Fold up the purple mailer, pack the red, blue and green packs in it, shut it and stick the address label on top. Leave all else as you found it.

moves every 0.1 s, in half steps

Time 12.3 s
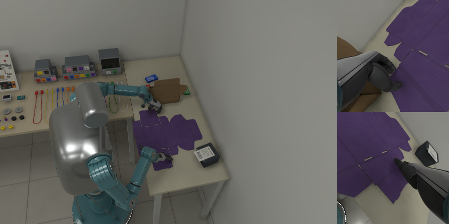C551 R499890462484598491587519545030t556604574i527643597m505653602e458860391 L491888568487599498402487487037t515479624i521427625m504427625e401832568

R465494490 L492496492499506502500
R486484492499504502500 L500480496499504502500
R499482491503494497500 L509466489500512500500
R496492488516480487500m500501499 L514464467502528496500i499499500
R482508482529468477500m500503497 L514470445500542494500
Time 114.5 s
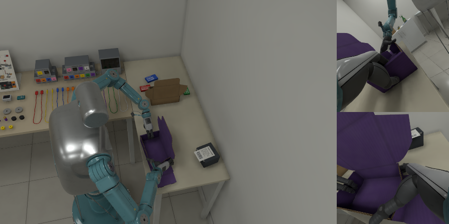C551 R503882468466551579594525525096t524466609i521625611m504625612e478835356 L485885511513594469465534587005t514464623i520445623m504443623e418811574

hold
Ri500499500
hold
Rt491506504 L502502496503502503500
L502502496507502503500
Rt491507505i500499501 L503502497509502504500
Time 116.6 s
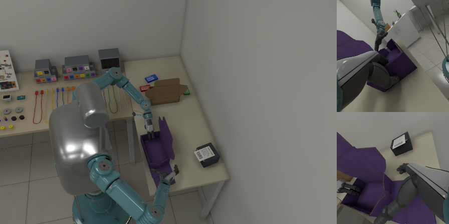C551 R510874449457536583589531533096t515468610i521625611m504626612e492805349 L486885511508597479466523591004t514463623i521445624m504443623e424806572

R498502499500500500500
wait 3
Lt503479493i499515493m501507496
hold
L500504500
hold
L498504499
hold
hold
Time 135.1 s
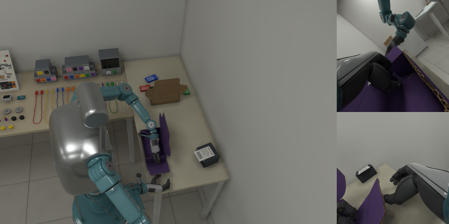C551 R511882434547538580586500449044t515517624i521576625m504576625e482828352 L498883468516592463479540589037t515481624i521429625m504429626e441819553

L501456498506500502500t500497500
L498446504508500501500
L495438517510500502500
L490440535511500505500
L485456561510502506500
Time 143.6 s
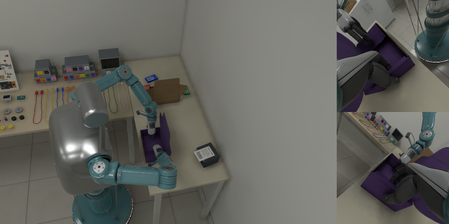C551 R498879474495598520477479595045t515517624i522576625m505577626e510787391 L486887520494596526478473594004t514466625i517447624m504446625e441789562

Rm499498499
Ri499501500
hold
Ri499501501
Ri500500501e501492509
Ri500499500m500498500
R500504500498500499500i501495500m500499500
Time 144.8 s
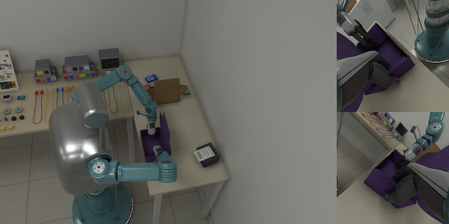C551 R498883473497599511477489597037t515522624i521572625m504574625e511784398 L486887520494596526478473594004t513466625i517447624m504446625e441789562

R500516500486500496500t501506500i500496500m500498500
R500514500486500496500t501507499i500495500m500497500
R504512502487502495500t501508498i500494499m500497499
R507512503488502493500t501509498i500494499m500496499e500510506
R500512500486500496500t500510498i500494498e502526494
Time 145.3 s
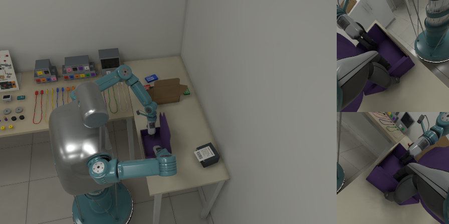C551 R499886473502600500478501598027t516526623i521567625m504570624e510782404 L486887520494596526478473594004t513466625i517447624m504446625e441789562

R493512497485498500500t500510498i500495499m500497500e502522494
R493510497487498501500t500510498i500495499e500514504
R497512497487498499500t502511498i500493499m500497500e499510513
R497514497488498497500t502512497e499510513
R498514495492500499500t503513497i500491499
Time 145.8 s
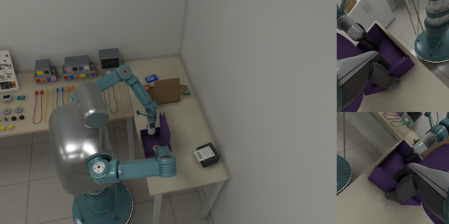C551 R499886473503599490477510597025t515527623i521567624m504568624e510785405 L486887520494596526478473594004t513466625i517447624m504446625e441789562

Rt503515496i500491498m500497499
hold
R497514492502500501500t503517496i499490498m500496499
R498510490513500505500t503518495e503530460
R496508488523498507500t503519495i500490498m500496499e503550430 Lt501470487
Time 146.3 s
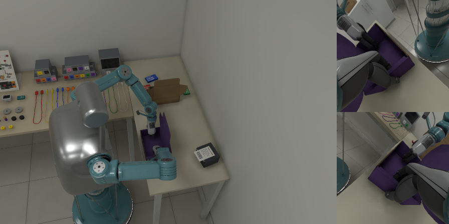C551 R499886472501600496477504597023t514529623i520566625m504567624e510787402 L486887520494596526478473594004t513466625i517447624m504446625e441789562

R498506488529498508500t504521494i500487497m500494499e497566412
R498502490531500509500t504520494i500485496m501493498
R497500492533500509500t504520494i499483495m501492498
R497498492533500509500t504521493m501492497
R499496493534500507500
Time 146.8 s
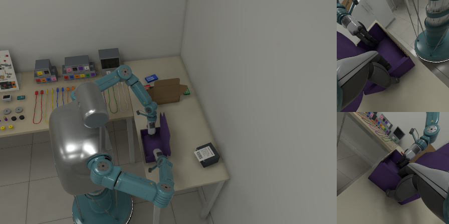C551 R498886471494597522477477595014t515533623i520562625m505563624e506806378 L486887520494596526478473594004t513466625i517447624m504446625e441789562

R502496494530500506500t504523491i500484494m500493497
R503496497520500504500
Rt503521492i500485494m500494498
Ri500487495m500495499
Rt503519493
R500496504
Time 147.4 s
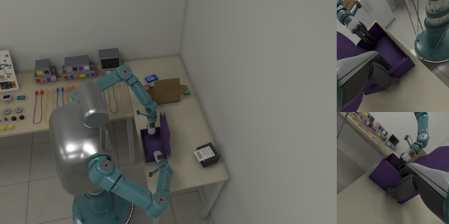C551 R498886470491594533478466591005t516537622i521557623m505558623e499818370 L486887520494596526478473594004t513466625i517447624m504447625e441789562

Rt503520492i499489496
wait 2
R498496506494502498500
R497498507488502497500
R496498509484502496500
R497498507486502496500e533442542
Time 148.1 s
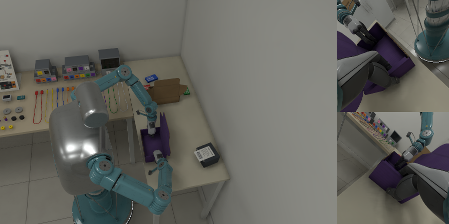C551 R498886470493596527478472594005t516537622i521557624m505558623e503811374 L486887520494596526478473594004t513466625i517447624m504447625e441789562

R498498506493502497500e521458528
Re508484512
R498498504500500500500
hold
R500498504
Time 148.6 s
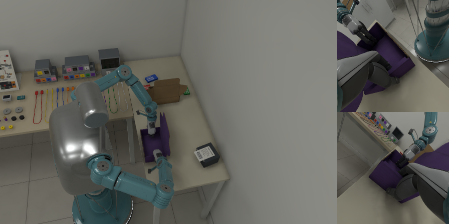C551 R498886470495598522479478595005t516537622i521556624m505558622e506806377 L486887520494596526478473594004t513466625i517447624m504447625e441789562

hold
hold
R498502510484500496500e521454550
R496506514466500493500e530426590
R496510516456500491500e522444594
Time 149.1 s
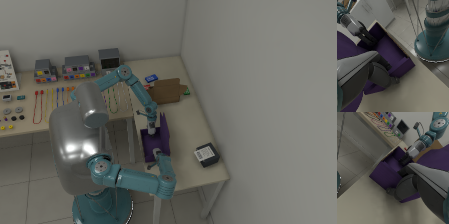C551 R498886470498600507478493597004t516537622i521556623m505557622e509798385 L486887520494596527478473594004t513466625i517447624m504447625e441789562

R497514518454500490500e508486575
R498512514468500493500i499491496e502508548
Rt502521491i499490496m500499500 Lt503469486
R498508504510500502500t502522491
R500504500526500504500
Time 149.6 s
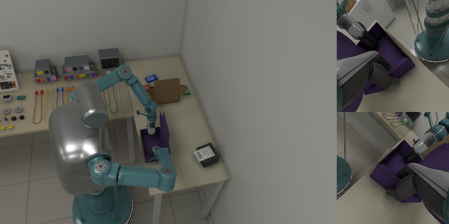C551 R498887471501600493478507597005t516535623i520554623m505556622e510797394 L486887520494596526478473594004t513466624i517448624m504447625e441789562

R501500498536500508500
R501498498537500509500
R501496498540500508500
R500494500540500508500i500489495
R501492498540500508500m500498499
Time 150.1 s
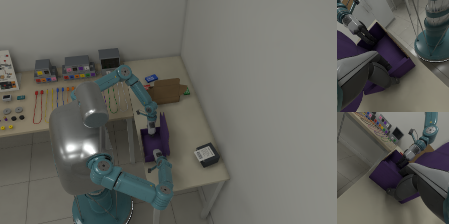C551 R498886471494597525479475594005t515537622i520556624m505557623e505809376 L486887520494596527478473594004t513467624i517448624m504447624e441789562

R503490497538500507500t503520492
R503492497528502505500
hold
Rm500497498
hold
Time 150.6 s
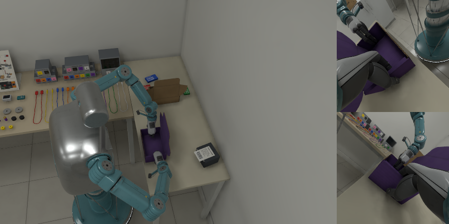C551 R498886470491592538480461590005t515537622i520556624m505557623e496822367 L486886520494596526478473594004t513467624i517448624m504447624e441788562

R500494506498500499500
R499494508491500496500
R499496508484500496500
R499498508483500495500e538446539
R499500508483500495500e537440546
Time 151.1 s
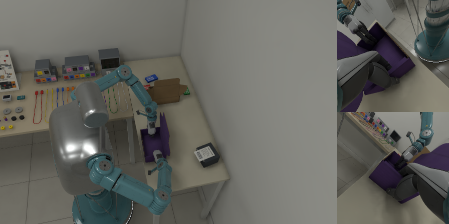C551 R498886470494596526479474594005t515537622i520556624m505557622e502813372 L486887520494596527478473594004t513467624i517448624m504447624e441789562

R499500508482500497500e534438549
R500500506488500497500e521456537
hold
hold
R501500503500500500500
hold
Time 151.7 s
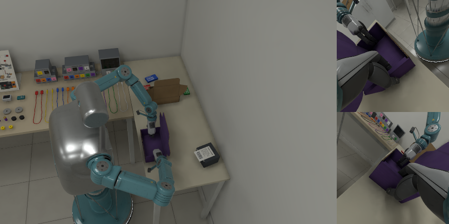C551 R498886470496598519479481596005t515537622i520556623m505557622e507804379 L486887520494596527478473594004t513467624i517448624m504447624e441789562

R507500505 L506500496
R521500507 L520500498e504516495
R534500507500498500500 L535500499502498501500e508526492
R542500509502498501500 L540500502
R544500509 L540500502
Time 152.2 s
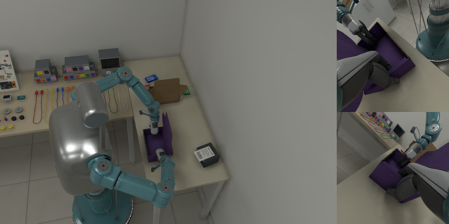C551 R504886471495598518478481596005t516537622i520556623m505557622e506809378 L492887521494596527477473593004t513467624i517448624m504447625e442793561

R544500509 L539500501
R542500509501498498500i500487494 L539502501502498501500
R542500509 L540502502
R536500508 L535500499
R521500507 L520500498
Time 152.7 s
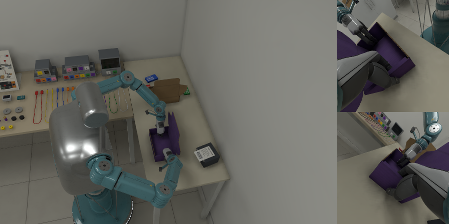C551 R514886472495598518477481595005t516537622i520555623m505557622e505813380 L501886522493596527476472593004t513467624i517448624m504447624e446796556

L506500496500500500500
hold
Lt504468486i503515493
L502502496t503472489m500507496
Lt501488497i501505498m500503499
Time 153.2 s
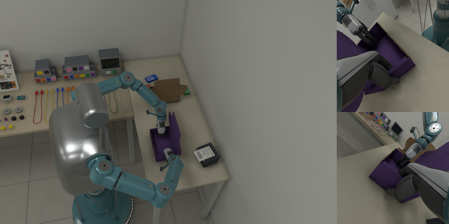C551 R515886472495598518477481595005t516537622i520555623m505557622e505813380 L502886522494596526476473593004t514467624i521448624m504447624e446797556

Lt499500500i497500500m500499500
Lt499501500i497499500
Lt499501499i498498500m500498500
Lt499500499i498497500m500497500
Rt503519493 Lt500502499i499494500m500494500
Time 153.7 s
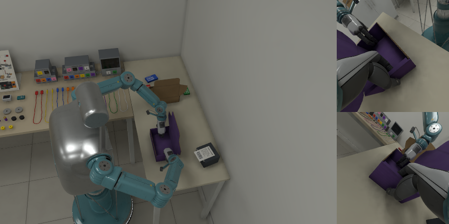C551 R515886473496598518477481595004t516537622i520555623m505557622e505813381 L502887522493596526476473593011t513471625i517446624m504445625e447797556

Lt501506499i500489500m500488500
Lt502505500i502489501m500491501
Rt503521492i500484493m500495499 Lt502504500m500493501
Lt501500500i503496501
Li501498500m500498500
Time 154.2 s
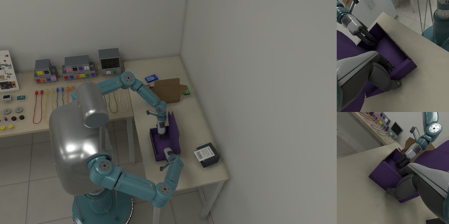C551 R515886473496598519477481595004t517537623i523556624m504557623e505813381 L502887522493596527476472593028t515477624i519434625m504434625e447797556

Lt500497500i501498500
Li502498500
Lt500499500
Ri496483492m500494497 L500498504483500495500t500496500i501502500m500502500
L500494511461502490500t501495499i500504499
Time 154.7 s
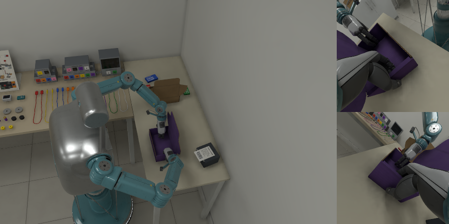C551 R515886473496598519477481595004t517537623i524556624m504557623e505813381 L502886521495597523476477594027t515475624i521433625m504433625e445798557

L499490517449502487500t500499500i500500501m500499500
L499488517447502487500i500498500m500499500
L500482515453502489500
L499476513463502491500i500499500
L498458506479502493500
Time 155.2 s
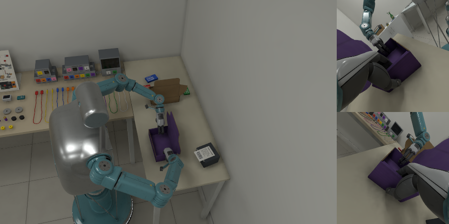C551 R515886473496598518477481595004t517537623i524555624m504557623e505813381 L502882524504598481478519596025t515473624i521433625m504433625e435811564

L496442500494500498500
L491436501504500502500
L483446504506500502500
Ri495482491 L471468512506500502500
L461492516506500502500
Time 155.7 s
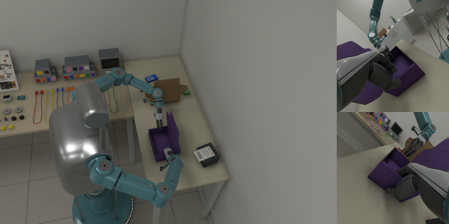C551 R515886473496598519477481595004t517537623i525555624m504557623e505813381 L499869525505598481478519596026t515473624i521432625m504433625e429803570

L469512513506500502500
L486524507
Rt502523491i492483491m501493497 L497528501
L500524500
L499528502
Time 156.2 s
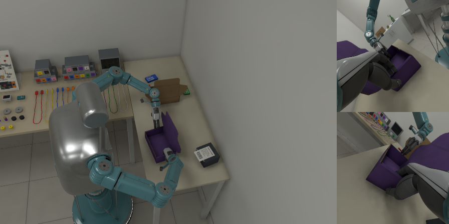C551 R515886473496598518477481595005t516536623i522554623m505558624e505813381 L495872527505598483478518596025t515473624i521433625m504433625e426803572

R504502502t504522491i498484492 L499534502m500499501
Rt506522491i499485493 L499534502
hold
Ri495483491 L498526504m500498502
Ri499484492 L498516504m500497502
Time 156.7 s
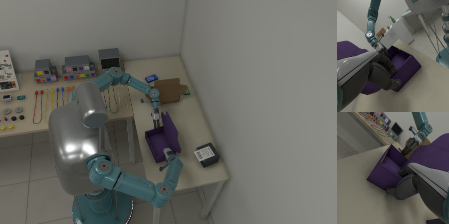C551 R514886473496598518477481595005t515536623i520554623m505558624e505813381 L495872526505598481478519596025t515473624i521433625m504434624e426804571

Ri500485493 L498514504i499499501
Ri498484492 L499514502
Ri494482491
Ri498484492 Lm500498502
Ri500486493
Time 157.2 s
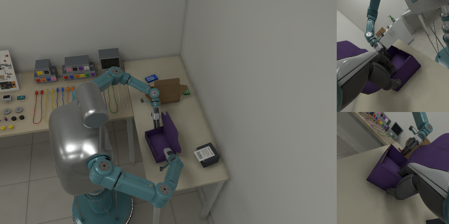C551 R515886473496598518477481595005t516536623i521554623m505558624e505813381 L495872527505598482478518596026t515473624i521432626m504433625e426804572

Rt504514495i499491496m500495497
Rt500502499i500498499m500499499
Rt500499500i500501500m500501500
Rt500498500i499501500m500501500 Lm500497502
Rt500498500i499502500m500502500
Rt500498500i500502500m500503500
Rt500493500i500508500m500507500
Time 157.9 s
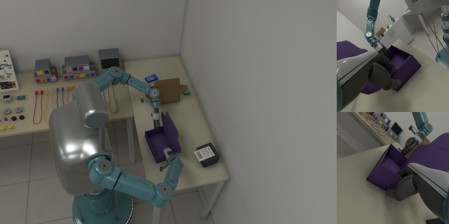C551 R515886473496598519477481595011t515533623i520558624m506561624e505813381 L495872527505598482478518596026t515473624i521432626m504433625e426803572

Rt500494501i501510501m499507501
Rt500495501i501508501m499504501
Ri501504501m499502501
Rt500499500 Li501501500
Lm500496502
hold
Lm499496502
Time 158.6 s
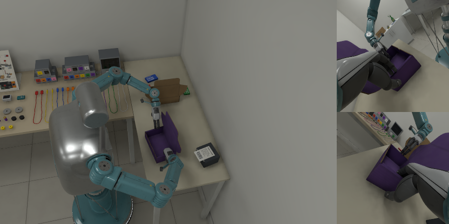C551 R515886473496598519477481595025t515527624i521567625m504567625e505813381 L495872527505598483478518596026t515473624i521432626m505433625e426803572

R500496500501492503500
R497482497506476502500
R495464496509470504500
R497446497506480502500e507478494 Li500501499
R497436497498492499500
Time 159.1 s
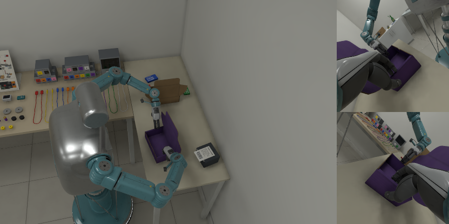C551 R514877472491597522462477590025t515527624i521567625m504567625e505813380 L495872527505598482478518596026t515473624i521432625m504433625e426803572

R496434494494498498500
R489446485494500500500
R481472468494500500500
R479498463494500498500
R487518475496500498500
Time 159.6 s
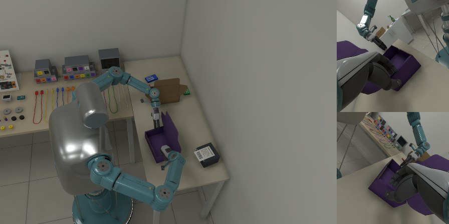C551 R510869465493598517461482590025t515527624i521567625m504567625e505804373 L495872527505598483478518596026t515473624i521433625m504432625e426803572

R497528492 Li500500501
R500528500
R502524501
R503530499i500501501e501506507 Li499500500
R503534499
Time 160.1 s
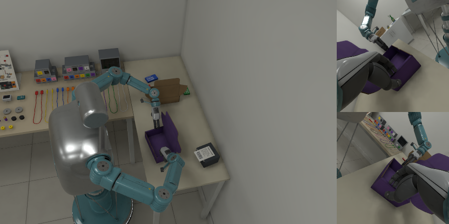C551 R509872466493598518461481590024t515527624i521566625m505566622e505806373 L495872527505598483478518596026t515473624i521433625m504432625e426803572

Rm499502503
R502526494
R502516494 Lm501498501
R504510495i500502501m499503504
R503510497m499503504
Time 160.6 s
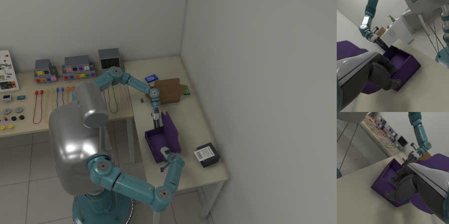C551 R509872465493598518461481590025t515527624i521567626m504566624e505806373 L495872527505598483478518596026t515473624i521433625m504432625e426804572

Rm499503504 Li501500500m500498502
hold
Ri500499499m500504503
R503512499m500504503 L499512502t500502500i500498500m500496501
R503492497 L498488499t500508500i500491500m500490501
R505464493496502500500m500505503 L498456495502500501500t500513500i500484500m500482501
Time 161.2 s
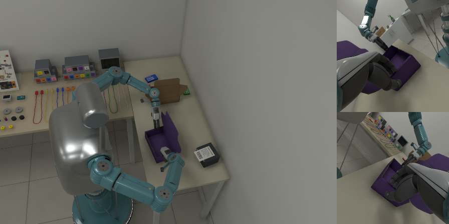C551 R510871465493598517461482590026t515527624i521567625m504568627e505805372 L494872527504598483478517596031t515476624i521431625m504429626e426803572

R511454474497516503500m500502500 L494430474494490489500t500517500i500482500m500482499
R516466446495536507500m500498498 L481424451486478477500t500516500i500485500m500487499
R523484423494550510500e468464422 L473430439481472468500i500492500m500494499
R527492414495554513500m500498498e461464421 L478434439479468463500
R529496410495556513500e454470423 L484438454475468461500
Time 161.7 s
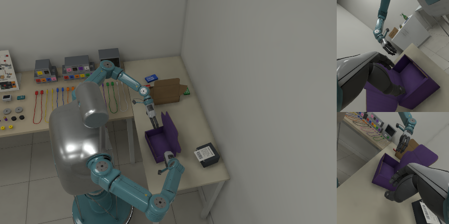C551 R514864453492599515488484598026t515527624i521567625m504568626e499796357 L492855517524594476467531589069t515495624i521411625m504411625e411797579

R529498410493556512500 L493440475475468461500
R529496410493556512500 L506440500472470463500
R530496413493554512500 L516440518468472463500
R528496416493552512500 L527442539468474463500e440578488
R527496420493550512500 L535442558471476464500e452580480
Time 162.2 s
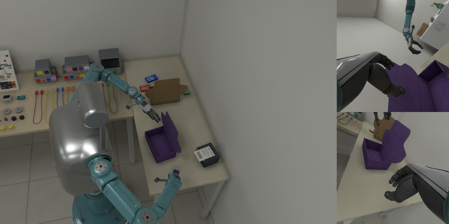C551 R521863430489598515537491592026t515527624i521567625m504568625e485792340 L494838514561572467461563567070t515496624i521411625m504410625e394808581

R526496418494552510500 L541440569470476464500e465588470
R527496414494554510500 L545440579469474461500
R524498428495546511500 L546444586467472460500
R513498462498524506500 L539452588465470459500
R505500489 L529462586463470459500
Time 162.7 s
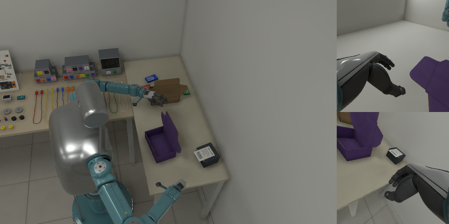C551 R527861409486598516573500568026t515527624i521567625m504568625e474791332 L506820535589535469477590536070t515496624i521411625m504410625e389831570

L517472585465470459500
L503480581466468467500
R500500500500500500500 L491486579465464481500
L479492576462460497500
L467500575461458510500
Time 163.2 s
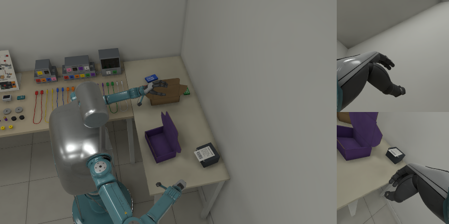C551 R527861409486598516574500568026t515527624i521567625m504568625e474791332 L506813557599508492492600501070t515496624i521411625m504410625e389850551

L454508574460458518500
L441516573461458521500
L433522572462458519500
L429526572462458519500
L426528573459458520500
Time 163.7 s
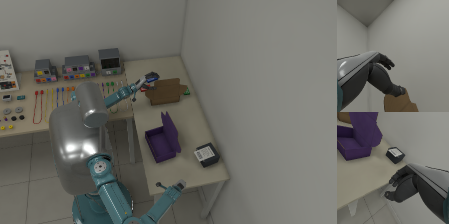C551 R527861409486598516573500568026t515527624i521567625m504568625e474791332 L491818577593528522482591463070t515496624i521411625m504410625e381858535

L424528573459458520500e499518454
L426528573462458519500e509512469
L427530576463458521500
L431534577461456521500
L438540576461456521500
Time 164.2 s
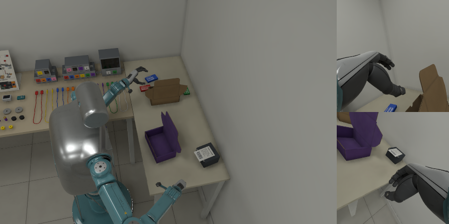C551 R527861409486598516573500568026t515527624i521567625m504568625e474791332 L471827597574554540488568428070t515496624i521411625m504410625e384861528

R500502500 L449546570461458521500
L462552566461460521500
L474558563461462521500
L486564559463468521500e558482533
L497570553464472524500e554478537
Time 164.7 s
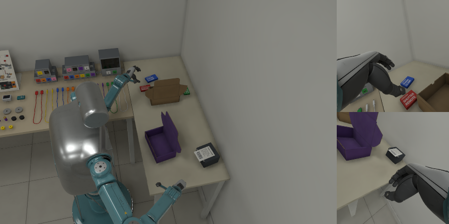C551 R527862409486598516573500568026t515527624i521567625m504568625e474791332 L461842614548579537507539408070t515496624i521411625m504410625e399859533

L510578550464476524500
L521586543465476522500
L530594543465476522500
L534598542465476522500
L534598542465476522500
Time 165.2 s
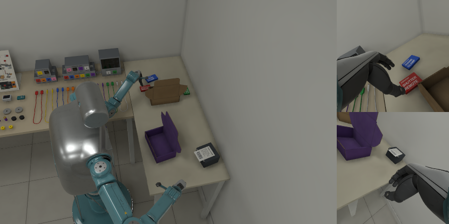C551 R527862409486598516573500568026t515527624i521567625m504568625e474791332 L465866625524596516523510403070t515496624i521411625m504410625e415851542

L529582536473480519500
L516546520485490509500
hold
L500500500500500500500
L500500500
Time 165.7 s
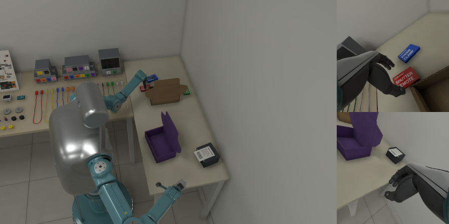C551 R527862409486598516573500568026t515527624i521567625m504568625e474791332 L468877629515599505531500405070t515496624i521411625m504410625e423843547

hold
L500502500
L497522503
L495548507500502500500
L494558508
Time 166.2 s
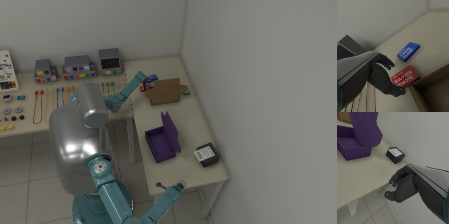C551 R527862409486598516573500568026t515527624i521567625m504568625e474791332 L468880630515599505531500405070t515496624i521411625m504410625e422844547

L497548503
L498528499
R500500500 L501512498
hold
hold
L500500500
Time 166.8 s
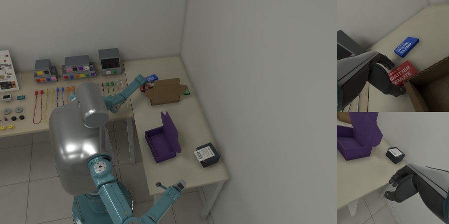C551 R527862409486598516573500568026t515527624i521567625m504568625e474791332 L467888630515599505530500405070t515496624i521411625m504410625e421844547

Lt500498500i500502500m500502500
Lt500494500i500505500m500505500
hold
Lt500495500i500505500m500505500
Lt500496500i500505500m500505500
Lt500496500i500505500m500505500
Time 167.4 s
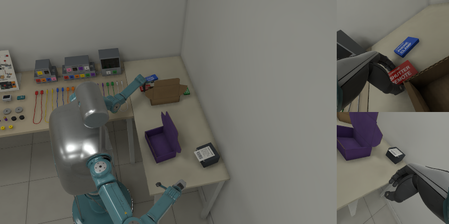C551 R527862409486598516573500568026t515527624i521567625m504568625e474791332 L467888630515599505530500405056t515489624i521418625m504417625e421844547

Lt500496500i500505500m500505500
Lt500496500i500505500m500505500
Lt500496500i500505500m500505500
Lt500501500i499500500m500505500
Lt500497500i500502500m500501500
